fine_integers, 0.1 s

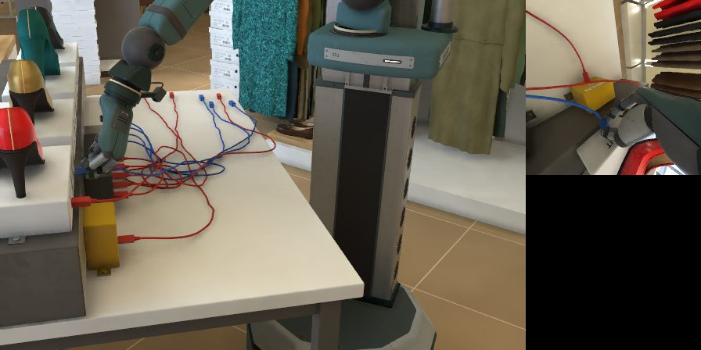R 719 -317 162, 12 -70 -70, 71 55 -43, 0, tips 18 36 124, 26 56 126, 7 45 63. Base. Camera 1583 371 628, -85 -34 -41, -38 93 2
71901,-31731,16244,9467,23985,-9203,0,1767,3594,12371,2593,5601,12586,675,4484,6316,0,0,0

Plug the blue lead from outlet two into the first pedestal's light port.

72307,-32294,16043,9376,24065,-9309,48,1967,6394,11071,2193,2801,11086,669,4485,6305,-5,0,3
